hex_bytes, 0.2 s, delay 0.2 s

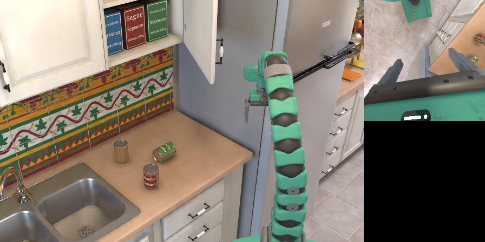R 312 872 1399, 0 100 0, -100 0 3, 110. Camera 1377, 0 53 85, 100 0 0

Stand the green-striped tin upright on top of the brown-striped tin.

79D87B8757D38437C737D
